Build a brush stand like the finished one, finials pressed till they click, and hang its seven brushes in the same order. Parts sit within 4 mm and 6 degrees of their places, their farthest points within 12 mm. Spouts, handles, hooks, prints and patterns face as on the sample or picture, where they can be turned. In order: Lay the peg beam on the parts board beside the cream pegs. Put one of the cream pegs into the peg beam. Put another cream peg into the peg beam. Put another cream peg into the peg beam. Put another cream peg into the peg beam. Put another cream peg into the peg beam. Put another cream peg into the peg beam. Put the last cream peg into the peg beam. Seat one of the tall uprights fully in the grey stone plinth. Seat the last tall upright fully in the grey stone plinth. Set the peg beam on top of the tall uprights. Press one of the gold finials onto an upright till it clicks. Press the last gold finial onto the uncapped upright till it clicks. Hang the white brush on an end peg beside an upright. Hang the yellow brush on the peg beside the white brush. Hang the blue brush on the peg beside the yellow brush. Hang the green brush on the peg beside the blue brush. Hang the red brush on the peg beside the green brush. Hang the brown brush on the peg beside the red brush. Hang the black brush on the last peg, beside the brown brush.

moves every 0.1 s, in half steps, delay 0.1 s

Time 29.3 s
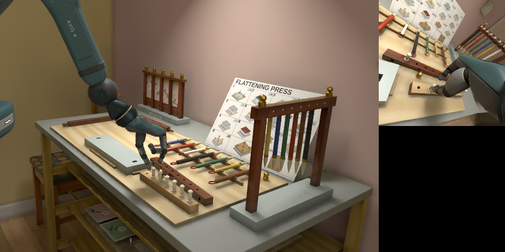C516 R479593489511599501598489514009t515529625i515564625m506543574e404467474

hold
hold
hold
R500512500
R498524500502502500500
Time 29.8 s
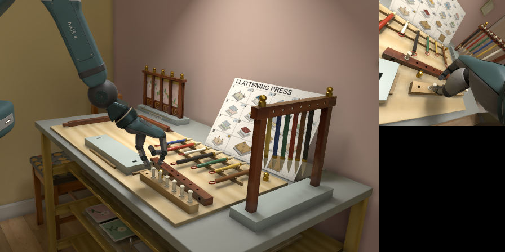C516 R479594489511599501598489514009t515529625i515564625m506543574e405467474

R498536500
R500540500t500505500i501495500
R500530500
R500516500t500505500i501495500
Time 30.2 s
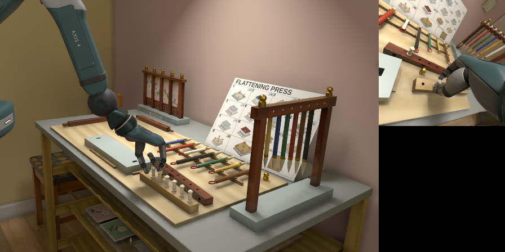C516 R479601489510599502599490513008t515530625i515564626m506543574e410471475

Rt500505500i500495500
Rt500505500i500495500
Rt500505500i500495500
Rt500502499i500497499
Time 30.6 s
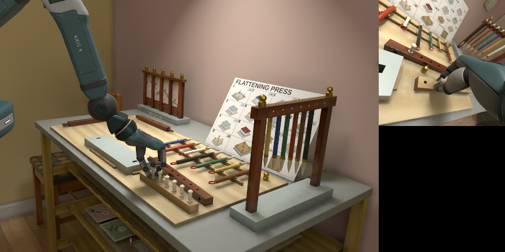C516 R479603489510599502599489513000t515536625i516558626m506543574e411472475

Rt500507497i501492497m500500499
Rt501512495i502488495m500500497
Rt501513495i502487495
Rt501513495m500500497
